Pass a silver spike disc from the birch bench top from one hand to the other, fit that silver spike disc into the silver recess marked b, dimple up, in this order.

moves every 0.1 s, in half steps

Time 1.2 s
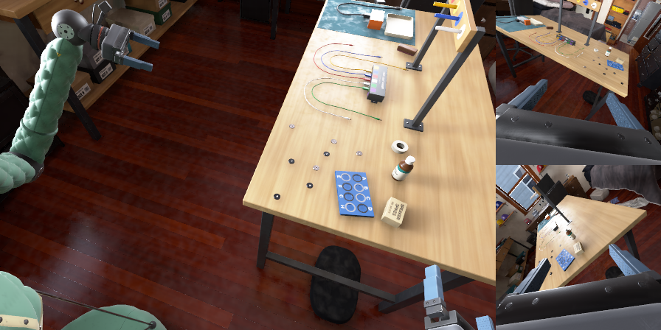C554 R589624275545537582571540443110e502679151 L434618436592538502503497400110e312689386

R499498497500500500493 L499496497500500500491
R497498505 L504498496503502499500
R493502519497500501486 L513498491508502497481
R485508544492502503500 L532502485518506495500
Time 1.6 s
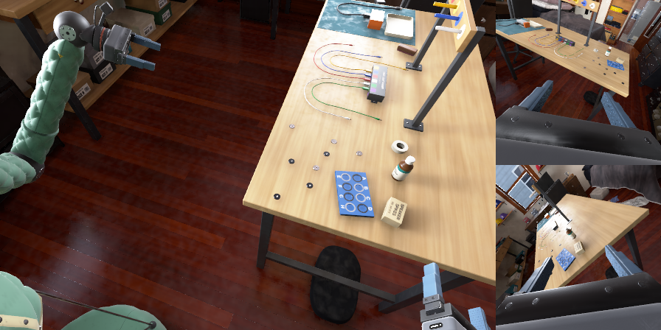C554 R588625279545538581571540442096e502679153 L436619435593537502502501400091e313689386

R478512572485504504493e527492563 L552504477528510494491
R471516590481504506500e532490580 L565506472533512492500
R470518592481504506493e531488582 L565508472535510493491
R470520592481504506500e528486583 L567506469536512491500
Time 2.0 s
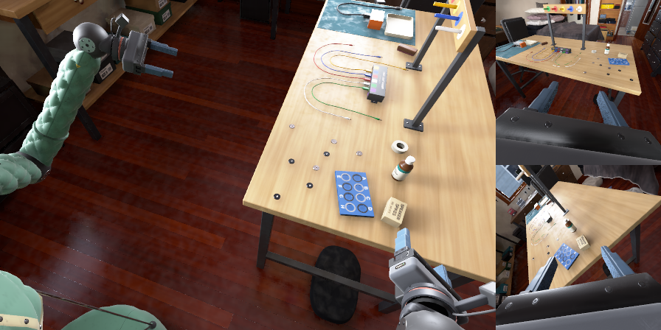C554 R583630298545551574568534435082e508677167 L450621430595532503494525403073e317691387

R470518592481504506492e526486587 L568504467536512491490
R469518590483502507500e523484588 L567504469536512491500
R468522591483502507493e520482590 L567506469536512491491
R471522590481504506500e517480591 L566506470536512491500
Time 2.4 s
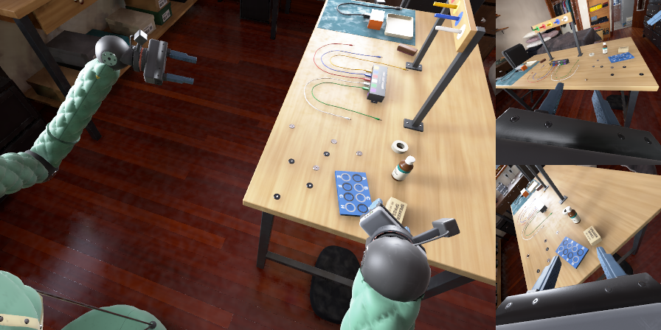C554 R576635318544562565565529429067e513673185 L465623424597526502488550414054e323692389

R470522592481504506493e515478595 L567506469536512491491
R469524590482504505500e512478593 L565506468534512490500
R470524588482504505493e507478593 L565506468534512490490
R470526588481504506500e504476596 L567506469536512491500
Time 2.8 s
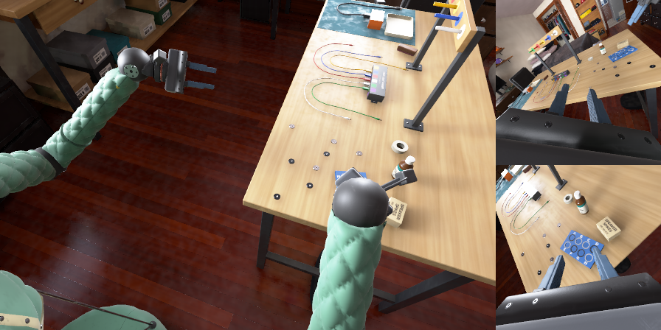C554 R570641338543572554561521424053e515669204 L480625418598519499485571431035e329692391

R470528588481504506493e499474596 L567506469535512493491
R471530586484504505500e494474593 L564506469535512493500
R471534586484502505500e491474594 L564504469536512491500
R472538584481502506500e488474597 L567506469536512491500
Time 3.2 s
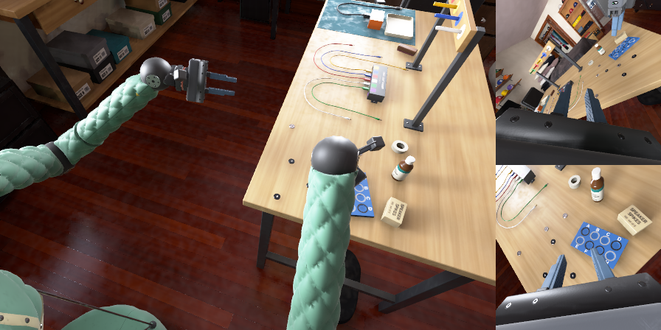C554 R564649358541581543559513420046e514663223 L495627412599514495485587454026e337690395

R471542581481504506500 L567506469536512491500
R473548576484504505500 L566506470535512493500
R473558572484504505500 L565506468535512493500
R479558556484504505500 L559506471530510493500
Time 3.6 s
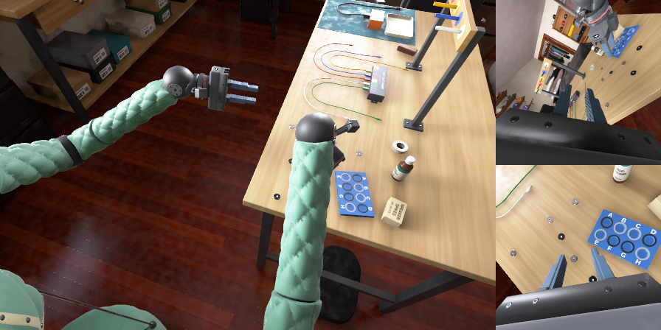C554 R559660372538587532556506418046e511658241 L508630407599512490486596476026e346687400

R484554537487502505500 L548504475526508493500
R491544518492500503500 L534500481518506495500
R496528503495500502500 L520498487513504497500
R496512498 L509498491
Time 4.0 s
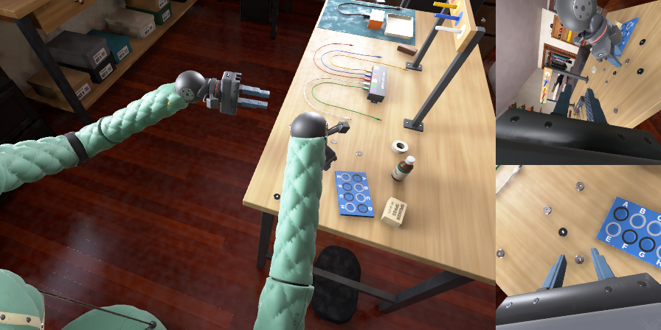C554 R557670378536590524555500417046e508657247 L516631403599510487489599492026e351685402

L502498496503502499500
hold
L499496497
hold
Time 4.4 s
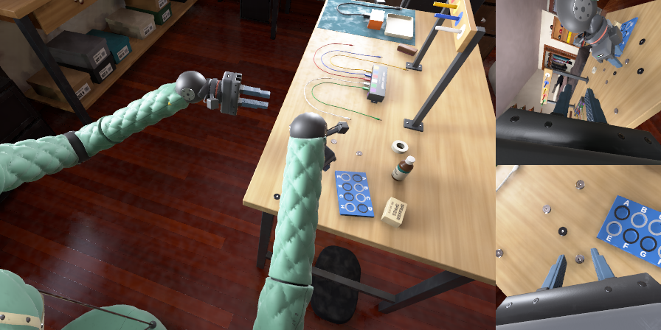C554 R557670378536590524555500417046e508658247 L516631403599510486489599492026e351685403

hold
hold
R497494496 L498492495
R497492496
hold
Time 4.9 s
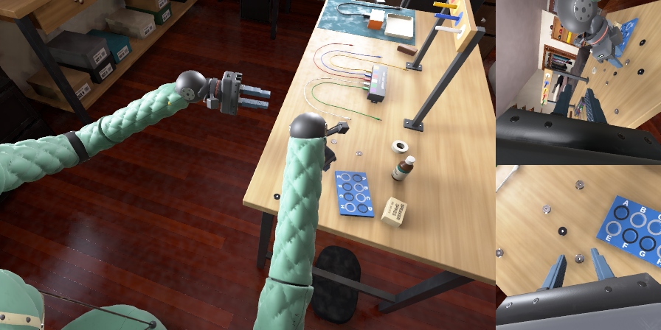C554 R557670378536590524555500417046e508658247 L516630402599510486489599492026e352685403

hold
hold
R499498497500500500487
R499502497
R498504499
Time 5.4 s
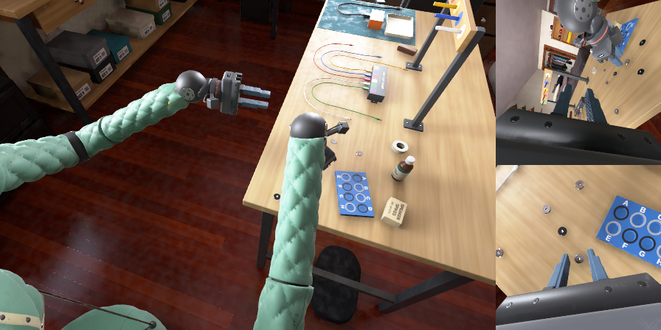C554 R557670378536590524555500417033e508658247 L516630402599510486489599492026e352685403

R498506499
R498506499
R499506497
R498504499
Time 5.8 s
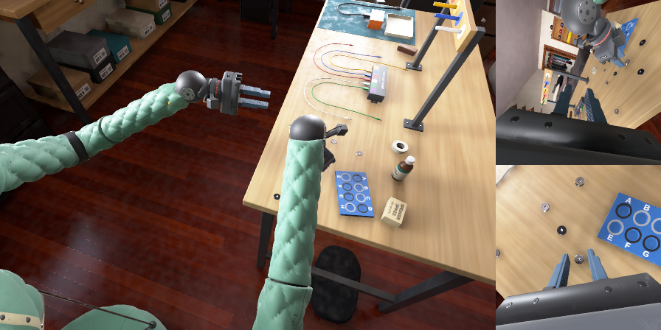C554 R557672378536590524555500417033e507659247 L516630402599510486489599492026e352685403

R500504500
R498506499
R499506497
R499504497
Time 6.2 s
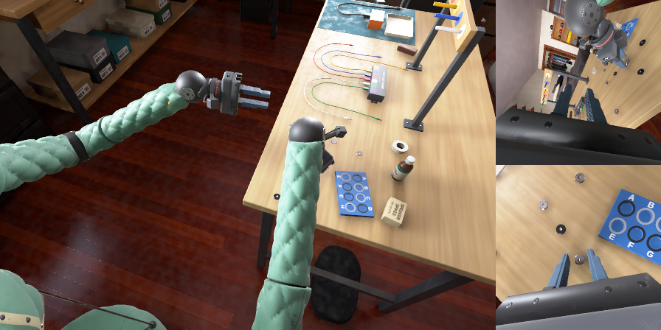C554 R557674378536590524555500417033e507659247 L516630402599510486489599492026e352685403

R499502497
R496502498e489504513
R496502498
R496502498
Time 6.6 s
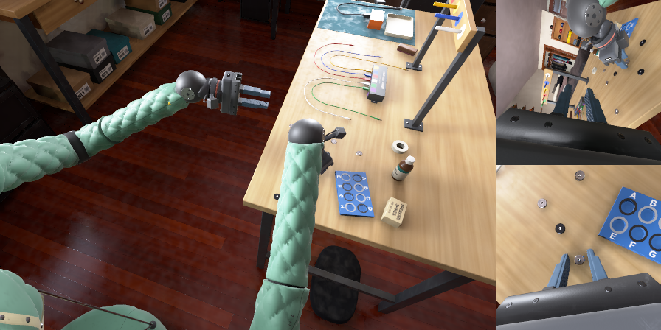C554 R557676378536590524555500417033e506660247 L516630402599510486489599492026e351685403

R499502497
R499496497
hold
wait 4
R499500497500500500494
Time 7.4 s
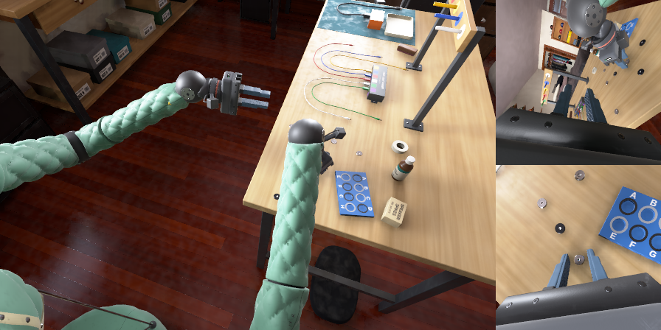C554 R557676378536590524555500417033e506660247 L516630402599510486489599492026e352685402

R499502497500500500482
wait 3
R498502499500500500495
hold
hold
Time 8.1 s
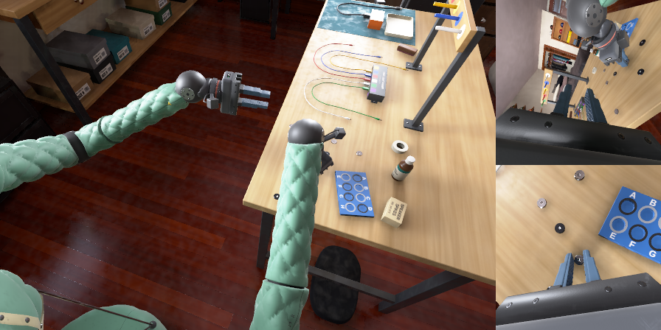C554 R557676378536590524555500417019e506660247 L516630402599510486489599492026e352685402

R498496499503504504500 L504498491503500499500
R498488499504510509500 L514500485507502499500
R499470497508518515500 L528504471513504497500
R497452496511524519500 L538506463516506495500
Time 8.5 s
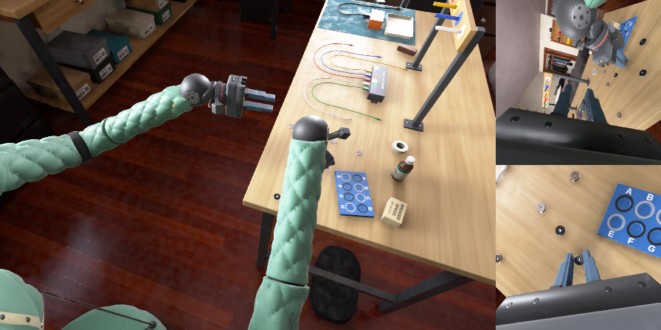C554 R557672378531592525547508412019e505660248 L521632399598509485491600499026e354685403

R498446495512528521500 L545508455518506495500
R498446495513528522500 L545506455520506496500
R502448496513526522500 L546508458520508496500
R503448495513528522500 L547510459521508495500
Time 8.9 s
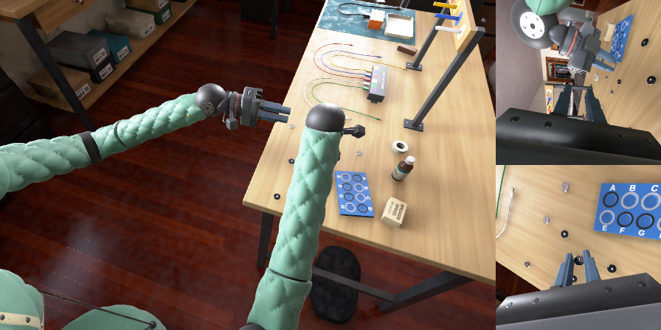C554 R557662378521594528525523406019e504658252 L531634390598508481494599513026e363685402

R504450493512528521500 L545508460519506494500
R505450494512528521500 L546508461518506495500
R508448493513526522500 L548508461520506496500e552498494
R509450491514526521500 L547506463520506496500e552498494
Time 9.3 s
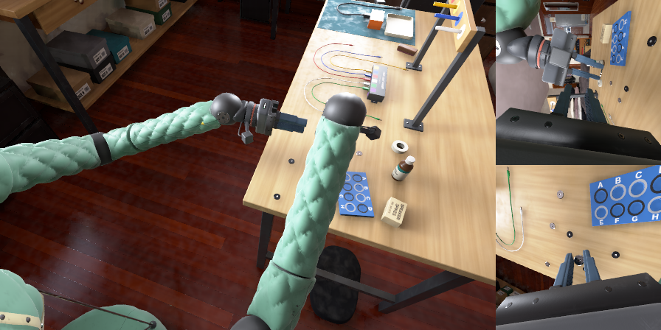C554 R558653377512594533504533406019e503656256 L540637383597508478498597526026e373685402

R510450489514528521500 L549506464518506495500
R510452489512528521500e512474504 L548506466518506495500
R512458490511522519500e516472499 L542504474517506497500
R512466490508518515500e509480504 L535502479514504498500
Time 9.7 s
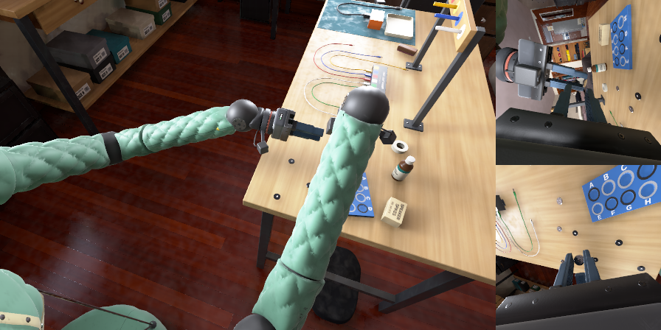C554 R561643375505591540478540411019e505653256 L552639377596509475502592540026e383683401

R505480494506512510500 L522500487508502497500
R502484496504508506500 L513496491505502498500
hold
hold
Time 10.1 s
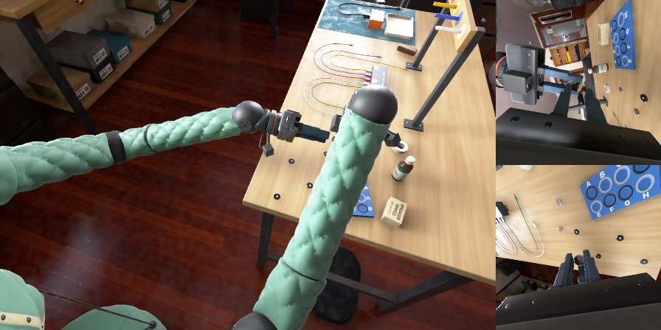C554 R562641374503591542472541413019e505653256 L555639375596509474504590543026e386682401

hold
L506498496
R499496497 L512500495
L516498495
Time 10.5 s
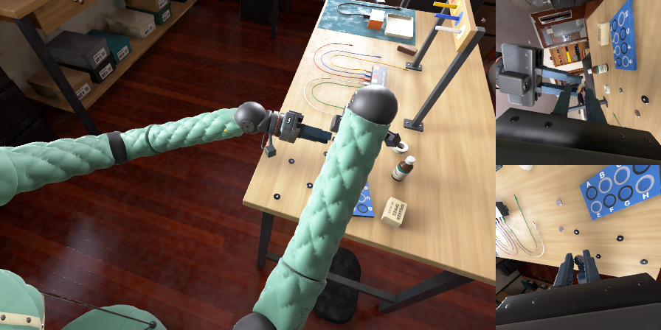C554 R562641374503591542472541413019e505653256 L557640375596509474504590543026e387682401

L518498495
L513498495
L507500495
hold
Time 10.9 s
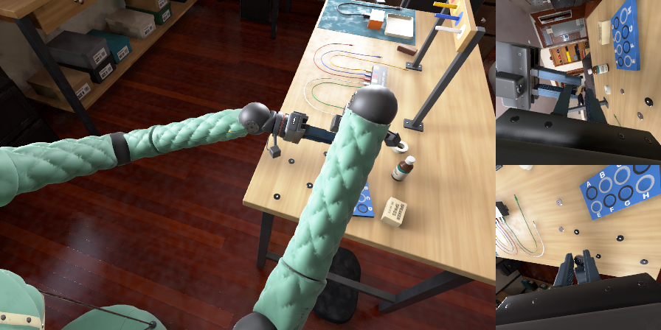C554 R562641374503591542472541413019e505653256 L559640375596509474504590543026e390682400

L500496496
L499496497500500500474
L499496497
hold
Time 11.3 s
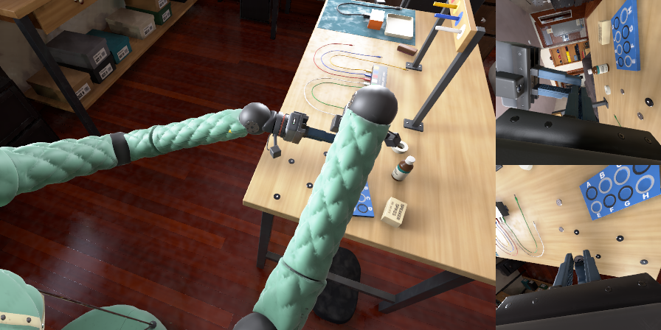C554 R562641374503591542472541413019e505653256 L560640375596509474503590543002e390682400

hold
hold
hold
R497496496500500500515
hold
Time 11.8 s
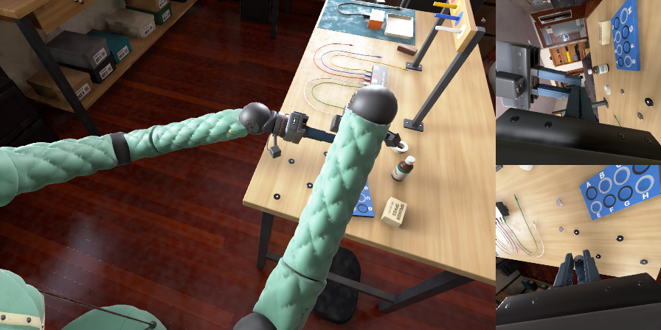C554 R562641374503591542472541413023e505653256 L559640375596509474503590543002e390682400

hold
hold
R503490495
R512482486
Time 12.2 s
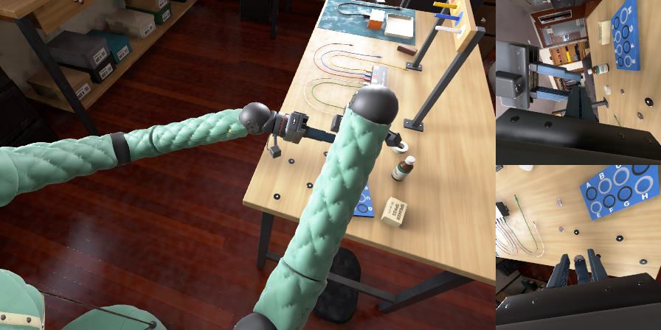C554 R563640374503591542472541413034e505652256 L560640375596509474503590543002e390682400

R529470468
R550462444
R563462426 L503496495499500502500
R567472419 L509498491499498506500
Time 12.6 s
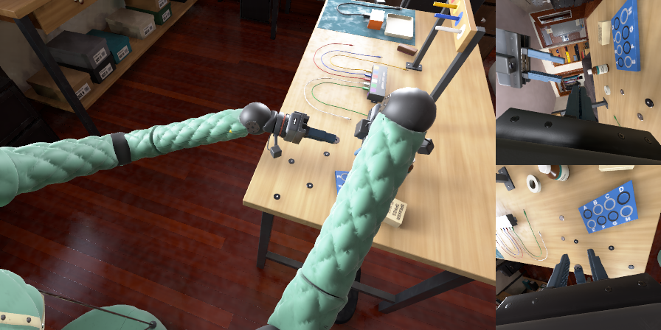C554 R574633362503591542472541413034e511649250 L560640375596509474502591542002e391682400

R567480419 L519504485499496515500
R569486416 L529508478497494528500
R569490416 L535512475498494535500
R570492417 L537514474498492535500
